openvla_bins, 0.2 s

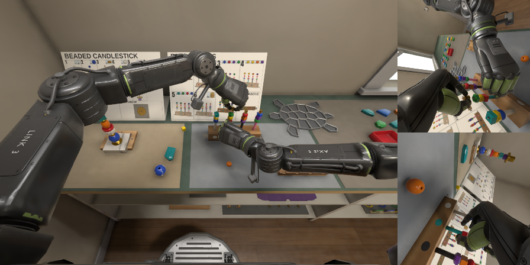R 120 -14 630, 16 -42 89, -98 -14 11, 12, tips 15 28 124, 15 65 126, 7 44 74, -10 40 66, -22 39 60. L 127 -89 586, 15 26 96, -94 -26 22, 1, tips 16 -34 124, 16 -57 126, 7 -44 66, -10 -42 59, -21 -41 53. Base. Head 0 50. Camera 565, 0 -64 -77

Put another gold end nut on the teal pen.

128 128 128 128 128 128 31 128 128 128 128 128 128 128 128 128 128 128 128 128 128 128 128 128 128 128 128 128 1 128 128 128 128 128 128 128 128 128 128 128 128 128 128 128 128 128 128 128 128
